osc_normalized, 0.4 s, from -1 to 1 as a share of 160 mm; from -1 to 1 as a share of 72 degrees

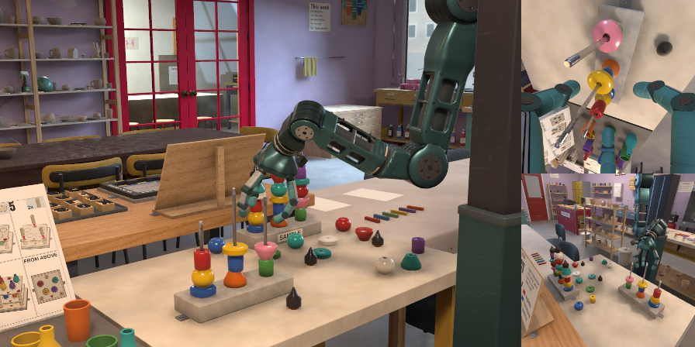R 289 349 216, 21 28 -94, -97 15 -17, 79, tips 0 -48 153, 38 22 152, -44 25 153. Base. Camera -886 931 549, 88 -44 -19, -45 -89 -1

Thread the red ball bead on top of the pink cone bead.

[0.242, -0.374, 0.313, -0.023, 0.021, -0.025, -0.25, 0.000, -0.009, 0.000, 0.010, 0.005, 0.000, 0.008, -0.003, 0.001, 0.000, 0.000, 0.000]
